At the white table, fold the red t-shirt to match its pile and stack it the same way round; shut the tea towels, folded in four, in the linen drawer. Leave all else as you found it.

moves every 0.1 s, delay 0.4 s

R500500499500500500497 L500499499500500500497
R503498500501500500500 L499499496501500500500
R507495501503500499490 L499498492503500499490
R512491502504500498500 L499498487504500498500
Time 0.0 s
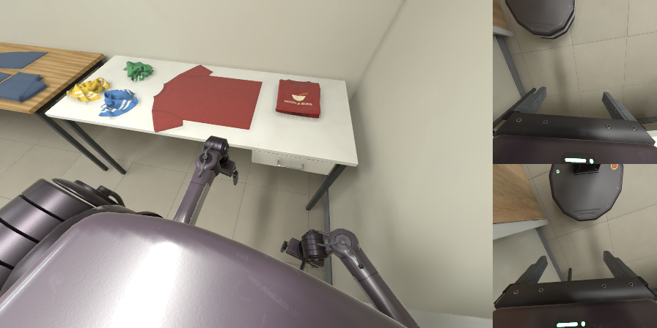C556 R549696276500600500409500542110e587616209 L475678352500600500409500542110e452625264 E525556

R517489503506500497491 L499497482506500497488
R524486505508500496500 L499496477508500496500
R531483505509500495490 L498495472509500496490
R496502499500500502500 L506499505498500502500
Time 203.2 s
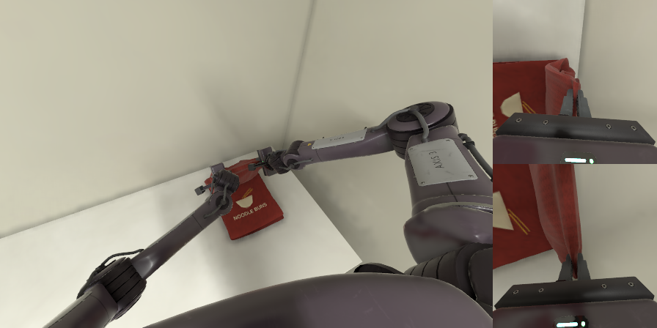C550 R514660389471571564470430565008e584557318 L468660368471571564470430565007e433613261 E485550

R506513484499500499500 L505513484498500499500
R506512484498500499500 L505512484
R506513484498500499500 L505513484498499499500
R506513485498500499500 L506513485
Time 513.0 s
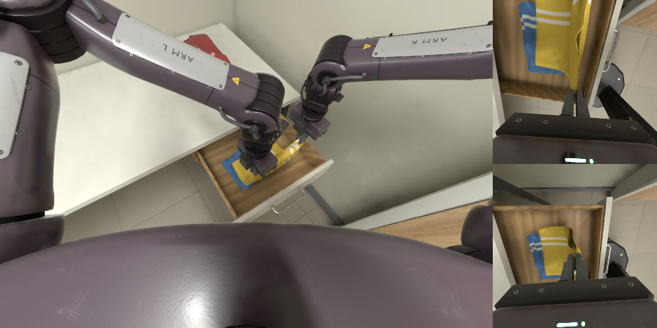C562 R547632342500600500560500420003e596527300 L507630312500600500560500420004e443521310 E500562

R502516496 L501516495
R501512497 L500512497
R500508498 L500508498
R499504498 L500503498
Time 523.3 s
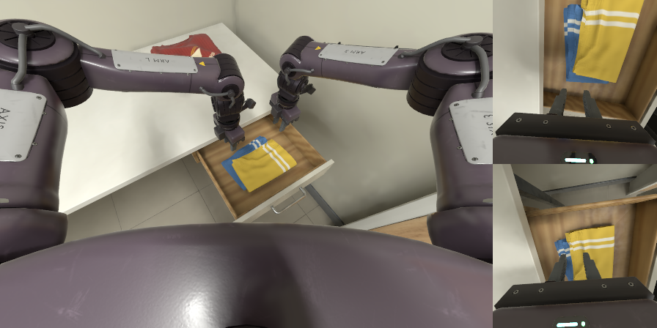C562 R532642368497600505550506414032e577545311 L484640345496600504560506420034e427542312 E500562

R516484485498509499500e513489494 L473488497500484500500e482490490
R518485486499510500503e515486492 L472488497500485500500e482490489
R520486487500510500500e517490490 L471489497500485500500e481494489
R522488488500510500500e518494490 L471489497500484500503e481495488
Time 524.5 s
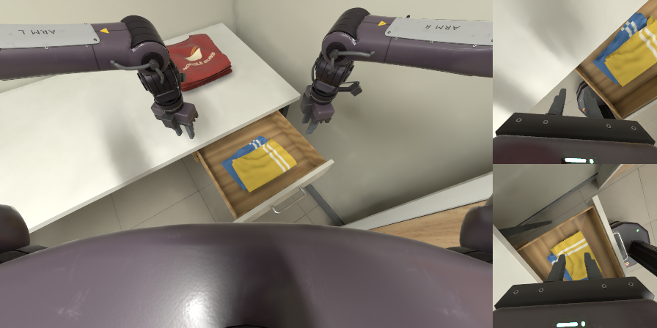C562 R553624352500600500513500401035e598531299 L449623344500600500597500475034e399529296 E500562

L500499499
hold
hold
hold
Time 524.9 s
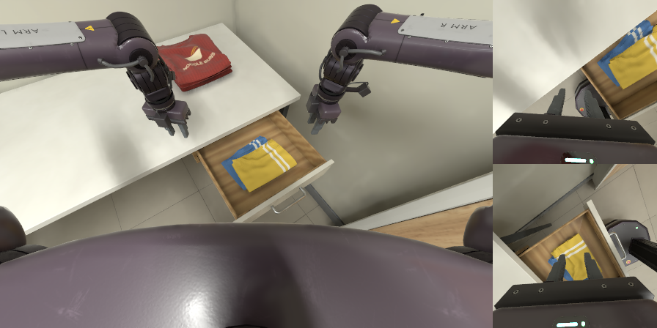C562 R555622351500600500508500400035e602531297 L446622343500600500598500482037e396529294 E500562

R500497499 L500497499
R500491499e497492503 L500491499e502492502
R500483499e497483503 L500483499e502483503
R500477499e497478502 L500477498e503478502
R501474498e497479501 L500473498e502479501
R500476498e498481502 L500476499e502481502
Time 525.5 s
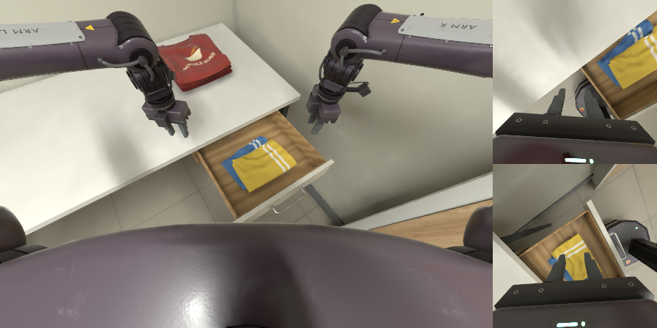C562 R555622351500600500508500400035e602531297 L446622343500600500598500482037e396529294 E500562

R500479499e497481503 L500479499e503481503
R500481499e497481503 L500481499e503481503
R500482499e497481503 L500482499e503481503
R500488498e497485503 L500488499e503485504
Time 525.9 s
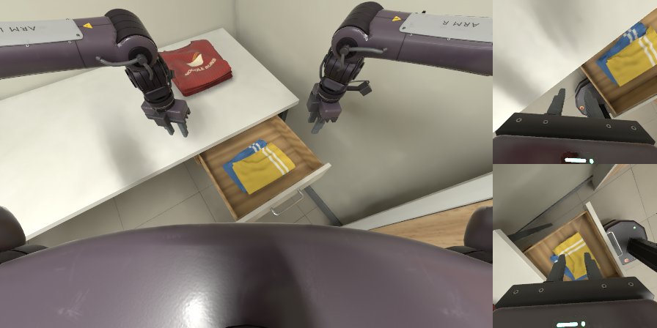C562 R556621351500600500508500400035e602530296 L445620343500600500598500482037e396528293 E500562

hold
R500499499
hold
hold
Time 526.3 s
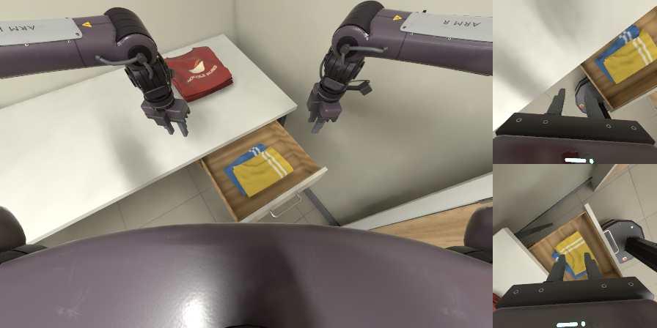C562 R555621351500600500508500400035e602530296 L445621343500600500598500482037e396529293 E500562

hold
B500501501
B501505504
B503512510
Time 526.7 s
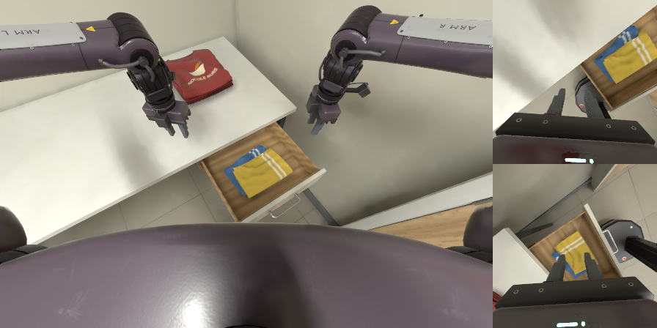C562 R555623351500600500508500400035e601531297 L445622344500600500598500482037e396529294 E500562

B505520516
B506528521
B507535526
B508540532
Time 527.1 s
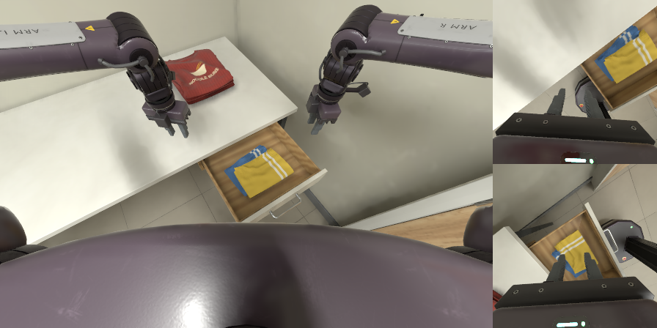C562 R555623351499600500508500400035e601531296 L445622344500600500598500482037e396529294 E500562

B509545536
B510551540
B511555543
B511558546
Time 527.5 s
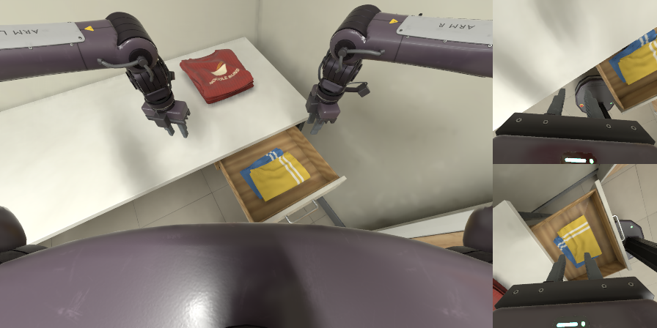C562 R555623351500600500508500400035e604531295 L445622344500600500598500482037e398529294 E500562

B511562548
B512564550
B512565551
B512565552
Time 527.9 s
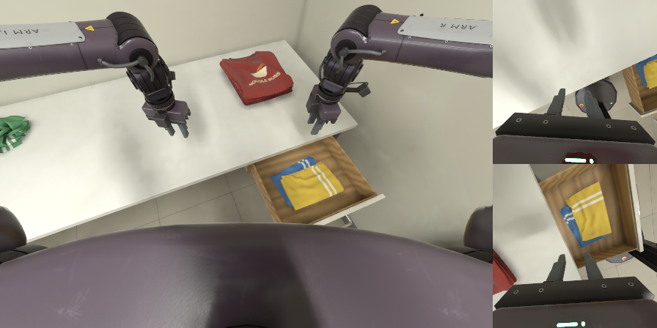C562 R555623351499600500508500400035e605531294 L445622343500600500598500482037e400529294 E500562

B512565551
B511564550
B511562548
B511559546
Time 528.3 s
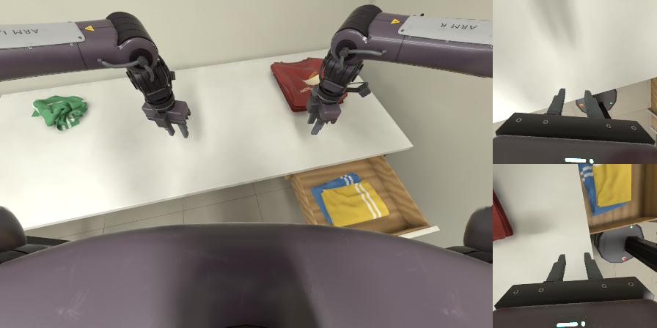C562 R555622350500600500508500400035e607531293 L445622343500600500598500482037e401529294 E500562

B511555544
B510550540
B509545536
B508540531
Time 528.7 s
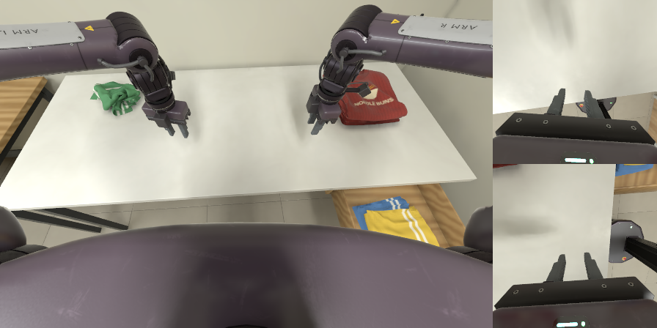C562 R556622350500600500508500400035e607531294 L446622343500600500598500482037e401529294 E500562

B507534526
B506527521
B504520516
B503513511
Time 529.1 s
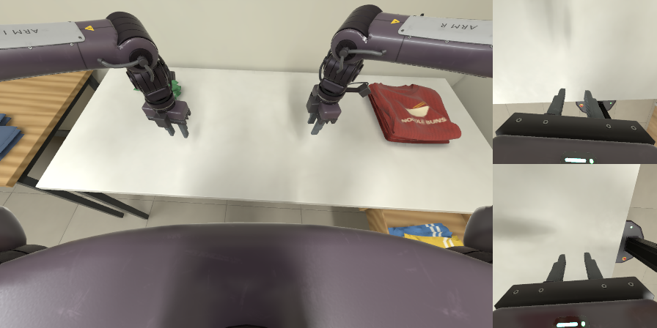C562 R556622350500600500508500400035e606531294 L446622343500600500598500482037e400529294 E500562

hold
B502503501
B506507499
B511513499
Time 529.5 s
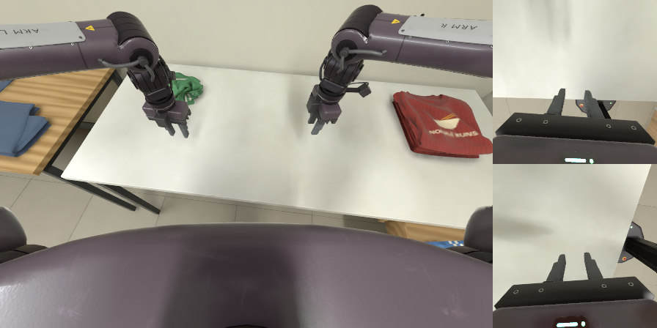C562 R556622350500600500508500400035e604531296 L446622343500600500598500482037e398529294 E500562

B516519499
B521526500
B526531499
B530535499
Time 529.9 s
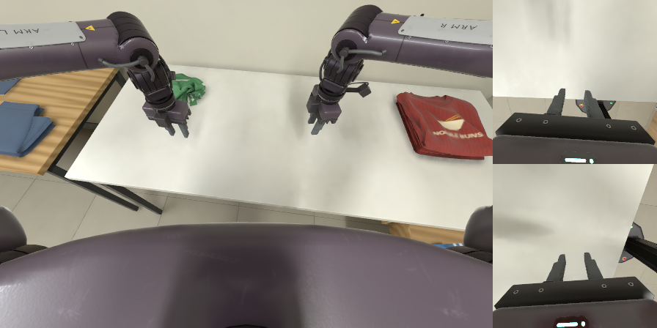C562 R555622351499600500508500400035e601531297 L445622344500600500598500482037e395529294 E500562

B533539498
B536543498
B538546498
B541549498
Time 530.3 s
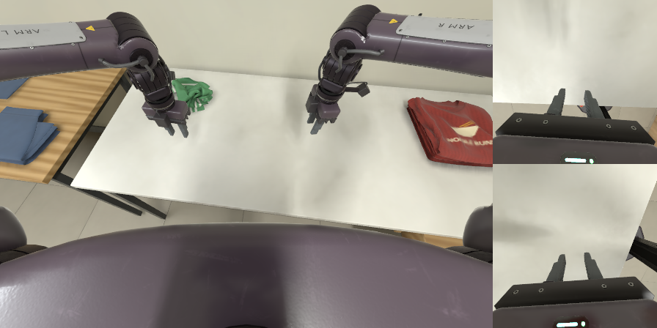C562 R555622351500600500508500400035e603531296 L445622344500600500598500482037e398529292 E500562

B543551498
B545553498
B545554498
B545554498
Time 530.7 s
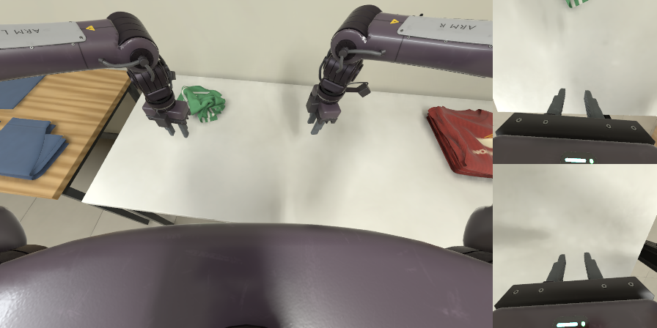C562 R555623351500600500508500400035e604531295 L445622344500600500598500482037e398529292 E500562

B544553498
B544552498
B542550498
B540547498
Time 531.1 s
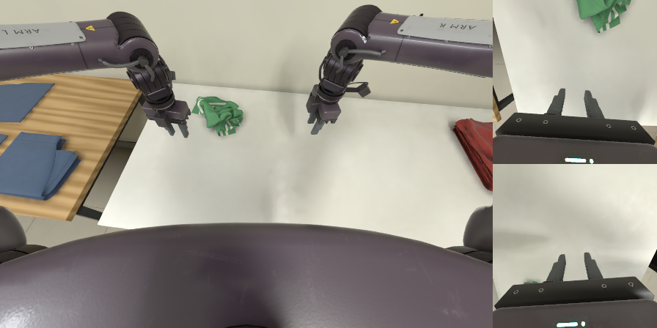C562 R555623351500600500508500400035e604531294 L445622344500600500598500482037e399529291 E500562

B537544498
B534541499
B531537499
B527532499
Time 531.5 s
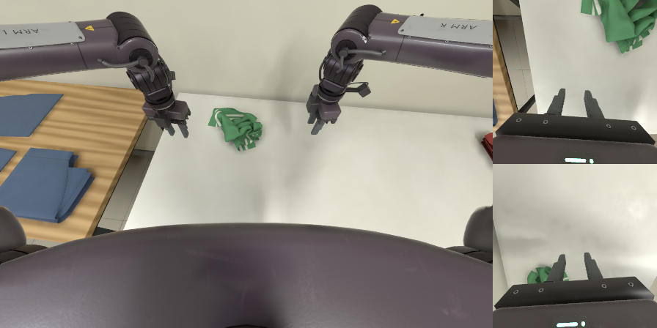C562 R556622351500600500508500400035e605531294 L446622343500600500598500482037e399529291 E500562

B522527499
B518521499
B514515499
B509510499
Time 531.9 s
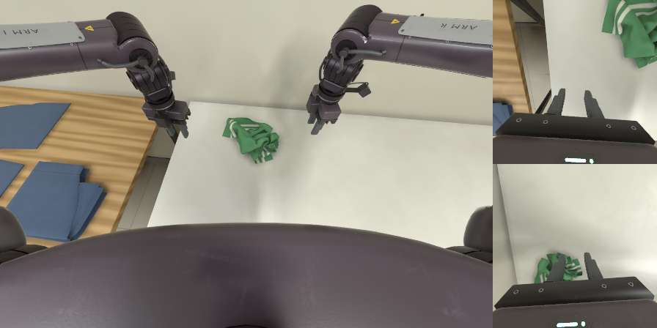C562 R556622350500600500508500400035e604531295 L446622343500600500598500482037e398529291 E500562

hold
hold
hold
hold
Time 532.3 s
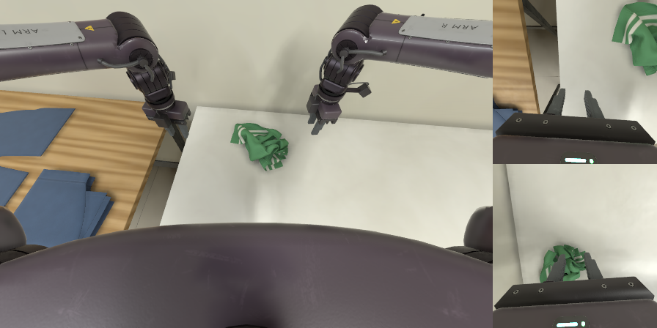C562 R556622350500600500508500400035e603531295 L446622343500600500598500482037e397529292 E500562

hold
hold
hold
L500499498
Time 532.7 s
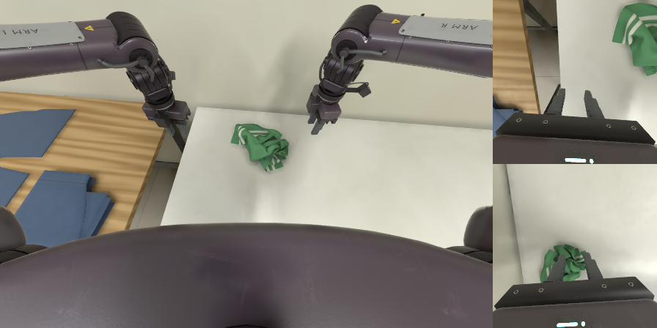C562 R555622351500600500508500400035e601531297 L445622343500600500598500482037e395529294 E500562

hold
hold
R498502501500502500500 L504502502
R495506504500504500500 L509506505
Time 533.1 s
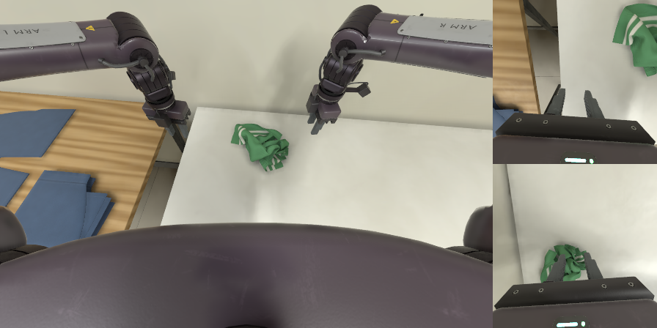C562 R555622351500600500508500400035e602531296 L446622343500600500598500482037e396529293 E500562

R493510508500506500500 L514510509
R491512510500508500497 L518512512
R488515512500510500500 L523515515500499499500
R486517514501511500500 L527518517
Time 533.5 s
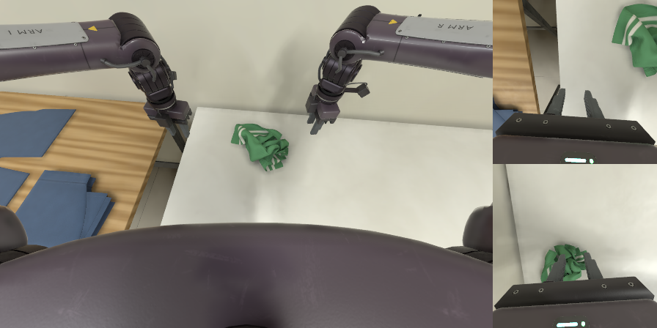C562 R555623352500600500506500400035e601531297 L447623345500600500598500482037e397529294 E500562

R485518516501512500500 L529519519
R485518516500512500500 L529518519501500499500
R485519515500512500496 L528518518
R485519514501513500494 L528519518501499499500
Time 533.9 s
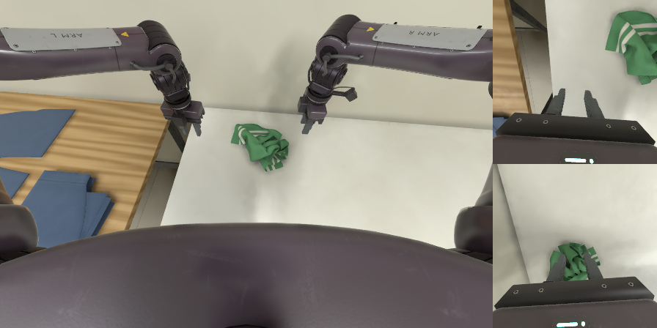C562 R550630357500600500493499400035e596534302 L455629350501600499599499483037e404532301 E500562

R486519514501513500500 L527520518
R486520514500512500500 L527521518
R487522513500511500500 L526523517
R487523512501510500500 L523525516
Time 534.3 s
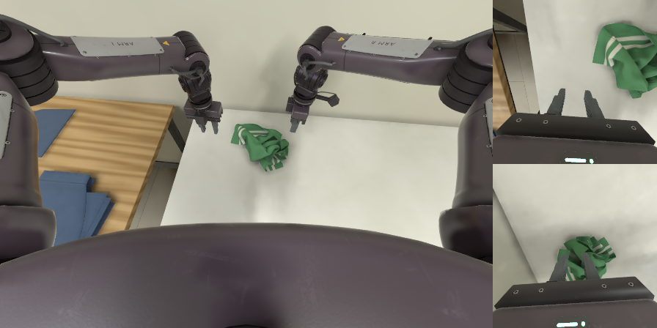C562 R544638364500600500474500403026e586541307 L468638359502600500599498483037e418538308 E500562

R490521509501508500500 L519524512
R492517506501507500497 L515520509
R495513503500505500500 L510515506
R497509501500503500500 L506510503
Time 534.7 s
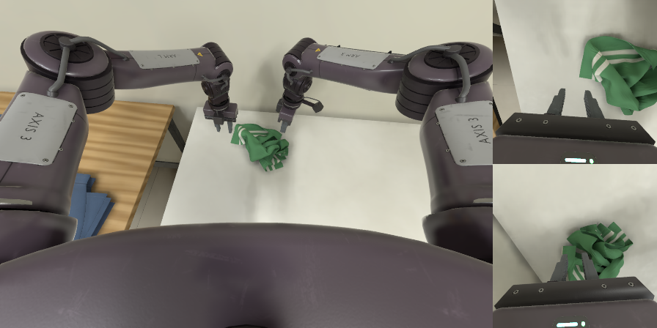C562 R538648370500600499457499410026e575548311 L480648368502600500599498484037e434546313 E500562

R498504500 L503504500500500499500
R499500499
L499499498
hold
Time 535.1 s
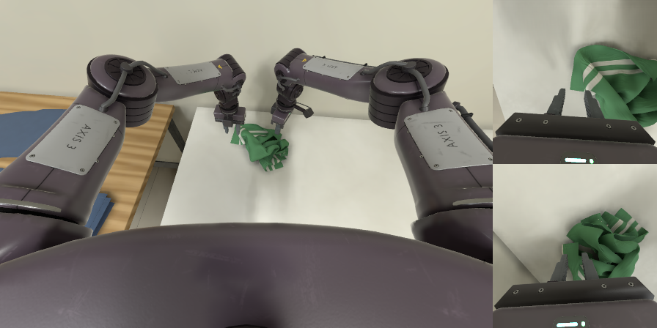C562 R534656374500600500449499414026e567555313 L486657372502600500599498484037e448555313 E500562

hold
hold
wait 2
R500499497 L498499497
L498498496
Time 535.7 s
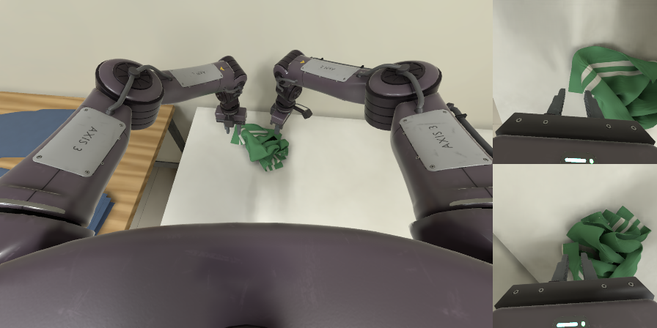C562 R534656374500600500449500414023e565556313 L487658372503600500599497484037e450556313 E500562

hold
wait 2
R500501498 L498502498
R500503498 L498504497500500500497
R500506498 L498506497500501500500
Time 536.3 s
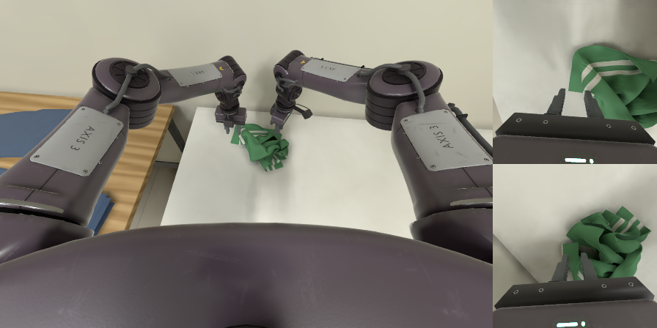C562 R534656374500600500449500414023e566556313 L487658372503600500599497484037e449556313 E500562

R500508498 L498508497
R501510498 L498510496501502500500
R501511498 L498512496
R499512498 L497513497500501500500
R499512498 L498512497500501500500
